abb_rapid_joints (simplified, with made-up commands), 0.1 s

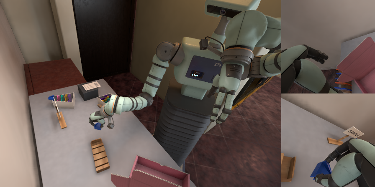R joints 23 7 26 102 11 -131 95, 409 -468 116, -8 -1 -100, 11 -99 0, 16, tips 12 20 104, 13 59 105, 5 38 53. L joints 125 31 -84 82 118 -98 109, 484 -63 473, 0 0 -100, -100 0 0, 81, tips 13 10 103, 18 -89 104, 3 -90 105. Torso joints 337. Base. Camera 799 -204 693, -78 -14 -61, -27 95 13
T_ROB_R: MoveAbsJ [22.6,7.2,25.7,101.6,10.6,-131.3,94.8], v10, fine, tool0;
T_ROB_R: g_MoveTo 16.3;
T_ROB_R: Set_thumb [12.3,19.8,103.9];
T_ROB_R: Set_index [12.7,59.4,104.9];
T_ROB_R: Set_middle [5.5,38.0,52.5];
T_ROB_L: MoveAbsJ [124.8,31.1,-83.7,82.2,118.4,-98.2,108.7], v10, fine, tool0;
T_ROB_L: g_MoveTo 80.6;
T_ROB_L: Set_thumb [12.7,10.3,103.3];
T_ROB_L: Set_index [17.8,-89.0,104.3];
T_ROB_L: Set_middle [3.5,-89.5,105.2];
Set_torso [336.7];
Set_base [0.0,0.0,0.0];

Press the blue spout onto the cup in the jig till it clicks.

T_ROB_R: MoveAbsJ [24.9,4.1,29.3,101.2,5.7,-135.1,100.3], v150, fine, tool0;
T_ROB_R: g_MoveTo 1.0;
T_ROB_R: Set_thumb [16.7,55.8,87.7];
T_ROB_R: Set_index [19.0,23.4,86.8];
T_ROB_R: Set_middle [5.5,37.5,53.2];
